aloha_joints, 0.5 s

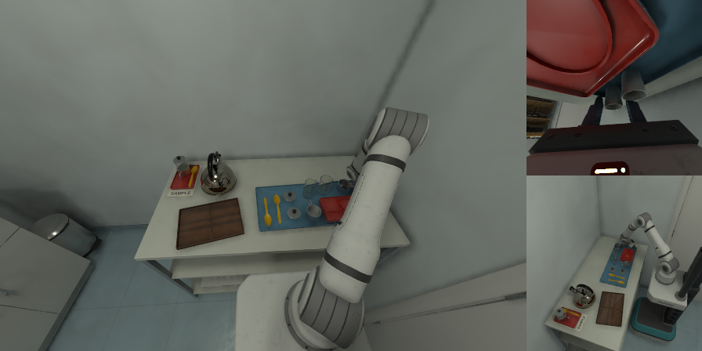R joints 32 48 103 -51 53 -37, 409 -386 875, -46 -45 -77, 70 -71 0, 41. Torso joints 539. Base. Camera 4 145 1571, 69 -4 -72, -6 -100 0
[0.565, 0.832, 1.801, -0.895, 0.928, -0.640, 0.37, 0.539, 0.000, 0.000, 0.000]

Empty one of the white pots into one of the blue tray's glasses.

[0.566, 0.829, 1.804, -0.896, 0.928, -0.639, 0.31, 0.539, 0.000, 0.000, 0.000]
